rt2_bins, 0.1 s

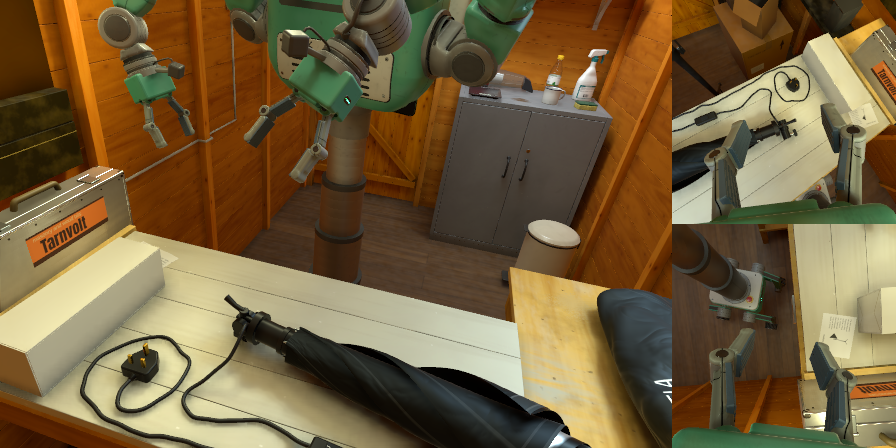R 374 -203 232, -11 39 -91, 99 -1 -12, 59. L 532 202 347, 57 -28 -77, -9 -96 28, 73. Base. Camera 944 545 561, -74 -44 -50, -55 83 8

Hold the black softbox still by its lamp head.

0 126 138 116 125 126 141 125 133 121 122 131 127 133 96 128 128 128
